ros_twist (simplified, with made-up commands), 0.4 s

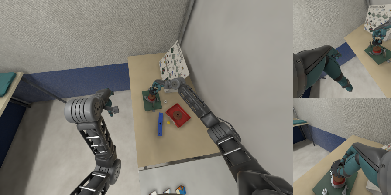R 621 -128 172, -14 46 -88, 95 30 1, 11, tips 15 27 124, 16 63 125, 7 44 63, -10 43 56. L 451 140 380, 0 0 -100, -100 0 0, 96, tips 15 12 123, 21 -106 124, 4 -106 125, -13 -107 122. Base. Head -9 63. Camera 223 -9 847, 45 -7 -89, -15 -99 0

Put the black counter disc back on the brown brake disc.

right_twist: {linear: {x: 0.002, y: 0.013, z: -0.036}, angular: {x: 0.00, y: 0.00, z: 0.03}}
right_gripper: {position: 0.000}
right_thumb: {thumb_x: 0.000, thumb_y: 0.000, thumb_z: 0.000}
right_index: {index_x: 0.000, index_y: 0.000, index_z: 0.000}
right_middle: {middle_x: 0.000, middle_y: 0.000, middle_z: 0.000}
right_ring: {ring_x: 0.000, ring_y: 0.000, ring_z: 0.000}
left_twist: {linear: {x: 0.000, y: 0.000, z: 0.000}, angular: {x: 0.00, y: 0.00, z: 0.00}}
left_gripper: {position: 0.096}
left_thumb: {thumb_x: 0.000, thumb_y: 0.000, thumb_z: 0.000}
left_index: {index_x: 0.000, index_y: 0.000, index_z: 0.000}
left_middle: {middle_x: 0.000, middle_y: 0.000, middle_z: 0.000}
left_ring: {ring_x: 0.000, ring_y: 0.000, ring_z: 0.000}
cmd_vel: {linear: {x: 0.000, y: 0.000}, angular: {z: 0.000}}
head: {pan: 0.00, tilt: 0.00}
